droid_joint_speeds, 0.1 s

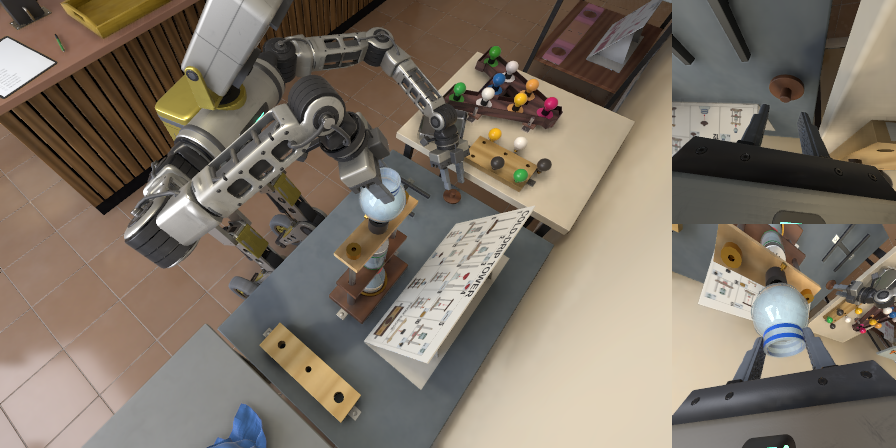R joints 133 35 -92 83 112 -88 22, 485 -122 1212, 43 26 -87, -52 86 0, 51. L joints 78 52 -95 78 92 -40 -11, 600 271 792, 48 -32 -82, 56 83 0, 41. Torso joints 332. Base. Camera 586 -487 1729, -23 43 -87, 90 44 -2

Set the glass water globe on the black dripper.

[-0.03, 0.05, 0.00, 0.09, -0.02, 0.04, 0.04, 0.62, 0.00, 0.00, 0.00, 0.00, 0.00, 0.00, 0.00, 0.63, 0.000, 0.000, 0.000, 0.00]
